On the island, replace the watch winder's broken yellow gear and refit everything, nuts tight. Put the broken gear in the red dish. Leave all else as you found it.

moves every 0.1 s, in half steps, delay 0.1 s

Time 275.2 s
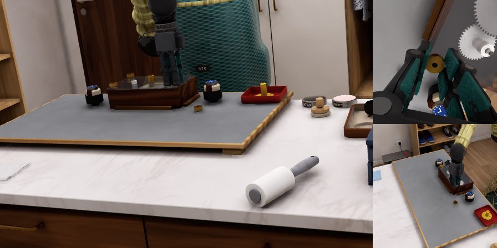C516 R475601713501600500550499587023e452493820

R500494500499608502500
R500494500499574502500
R500494500501528503500
hold
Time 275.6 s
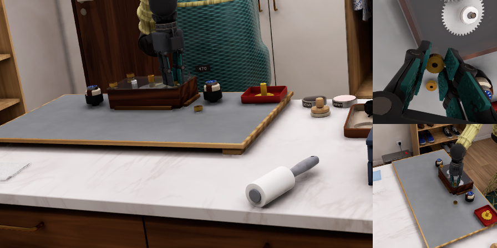C516 R475601713500600500588499548023e465493821

hold
R500494500499500502513
Re493498503
R502496501500498500500
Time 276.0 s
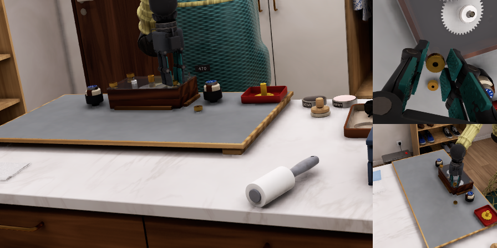C516 R475600713500600500588500548036e465492822

hold
R500502500500482500500
R500502500500438500500
R497502501502402501500
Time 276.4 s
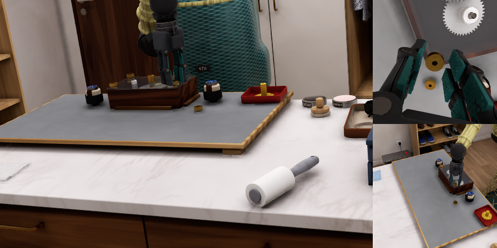C516 R475601713500600500575500566036e460492821

R497502501502390501500e412508487
R500500500500390500500
R502500501500390500500e412518487
R500500500500388500500
